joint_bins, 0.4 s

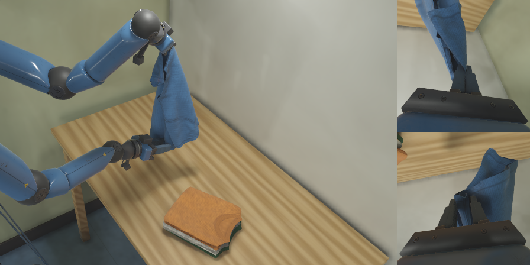R joints -28 18 63 -54 -19 58, 684 45 998, 92 20 -34, -21 98 0, 32. L joints -28 57 78 -52 -110 13, 700 70 1390, 51 57 -65, -39 82 42, 6. Torso joints 834. Base. Camera 222 -1012 2016, 38 67 -64, 89 -45 6

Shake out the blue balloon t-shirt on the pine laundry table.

128 129 127 127 129 129 46 128 128 128 128 128 128 13 128 128 128 128
